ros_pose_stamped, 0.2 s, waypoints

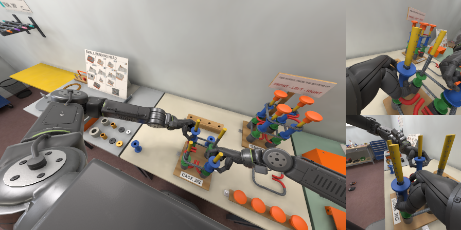R 303 -54 170, -60 42 -68, 58 82 0, 10, tips 15 24 91, 15 56 92, 5 38 54, -8 35 48, -18 35 44. L 405 39 167, -25 -73 -64, -95 32 0, 10, tips 15 -23 91, 15 -54 91, 5 -38 54, -9 -35 48, -18 -35 44. Base. Camera 123 30 642, 58 25 -78, 40 -92 0
right_pose: {position: {x: 0.3031, y: -0.0545, z: 0.1697}, orientation: {x: -0.278, y: -0.874, z: -0.121, w: 0.380}}
right_gripper: {position: 0.0104}
right_thumb: {thumb_x: 0.0146, thumb_y: 0.0238, thumb_z: 0.0908}
right_index: {index_x: 0.0146, index_y: 0.0559, index_z: 0.0916}
right_middle: {middle_x: 0.0055, middle_y: 0.0377, middle_z: 0.0542}
right_ring: {ring_x: -0.0082, ring_y: 0.0354, ring_z: 0.0484}
right_little: {little_x: -0.0182, little_y: 0.0348, little_z: 0.0437}
left_pose: {position: {x: 0.4053, y: 0.0394, z: 0.1665}, orientation: {x: 0.529, y: -0.734, z: 0.247, w: 0.346}}
left_gripper: {position: 0.0101}
left_thumb: {thumb_x: 0.0146, thumb_y: -0.0233, thumb_z: 0.0906}
left_index: {index_x: 0.0146, index_y: -0.0544, index_z: 0.0910}
left_middle: {middle_x: 0.0054, middle_y: -0.0377, middle_z: 0.0537}
left_ring: {ring_x: -0.0087, ring_y: -0.0351, ring_z: 0.0482}
left_little: {little_x: -0.0182, little_y: -0.0349, little_z: 0.0436}
base: {forward: 0.0000, left: 0.0000, turn_left: 0.000}

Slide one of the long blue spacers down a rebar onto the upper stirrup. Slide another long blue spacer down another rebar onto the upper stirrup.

right_pose: {position: {x: 0.3030, y: -0.0545, z: 0.1705}, orientation: {x: -0.278, y: -0.874, z: -0.121, w: 0.380}}
right_gripper: {position: 0.0145}
right_thumb: {thumb_x: 0.0145, thumb_y: 0.0214, thumb_z: 0.0907}
right_index: {index_x: 0.0145, index_y: 0.0593, index_z: 0.0918}
right_ring: {ring_x: -0.0083, ring_y: 0.0355, ring_z: 0.0483}
right_little: {little_x: -0.0180, little_y: 0.0348, little_z: 0.0436}
left_pose: {position: {x: 0.4053, y: 0.0395, z: 0.1668}, orientation: {x: 0.529, y: -0.734, z: 0.247, w: 0.346}}
left_gripper: {position: 0.0142}
left_thumb: {thumb_x: 0.0142, thumb_y: -0.0198, thumb_z: 0.0908}
left_index: {index_x: 0.0146, index_y: -0.0567, index_z: 0.0911}
left_middle: {middle_x: 0.0054, middle_y: -0.0377, middle_z: 0.0536}
left_ring: {ring_x: -0.0089, ring_y: -0.0353, ring_z: 0.0481}
left_little: {little_x: -0.0178, little_y: -0.0340, little_z: 0.0442}
base: {forward: -0.0001, left: 0.0003, turn_left: 0.000}
